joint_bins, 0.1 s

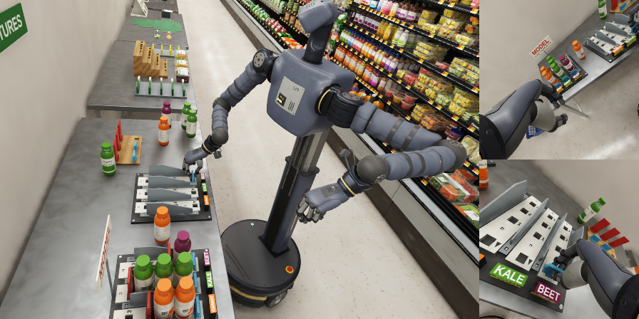R joints 18 30 -56 112 -5 -89 82, 443 -139 58, 1 3 -100, 91 -41 0, 3, tips 15 35 124, 24 53 125, 7 54 125, -10 43 56, -22 42 51. L joints 91 110 -90 123 98 -55 -14, 367 434 318, -1 0 -100, -91 41 1, 18, tips 15 -30 124, 24 -64 125, 6 -63 125, -10 -41 66, -21 -39 59. Torso joints 873. Base. Camera 944 759 921, -52 -62 -59, -82 54 16

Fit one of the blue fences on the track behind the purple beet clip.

127 128 128 126 127 130 129 0 128 128 128 128 128 128 128 128 128 128 128 128 128 128 128 128 128 128 128 128 128 128 49 128 128 128 128 128 128 128 128 128 128 128 128 128 128 128 128 128 128 128
